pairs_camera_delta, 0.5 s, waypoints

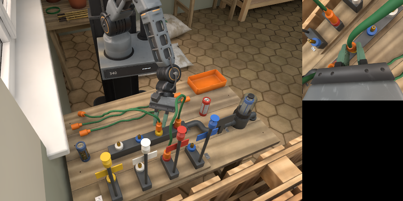R 32 85 823, -18 98 4, -97 -18 16, 22. Base. Camera 752, 1 -68 -73

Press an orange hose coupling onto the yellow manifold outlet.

position x=-1 y=+23 z=+24 rotation rx=+1.1 ry=+0.0 rz=+0.0 grip=-22
